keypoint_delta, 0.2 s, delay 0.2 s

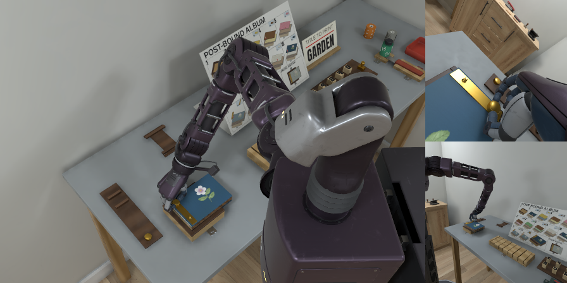R -107 1037 642, -1 100 0, -68 0 -73, 7, tips 14 24 90, 18 51 91, 6 36 59, -9 34 53, -18 33 48. Base. Camera 1895, 0 77 64, 100 0 0

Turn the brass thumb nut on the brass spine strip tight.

R500500500499500491503500508t501507498i497493496m500500495r500500497l500500498 B500500500
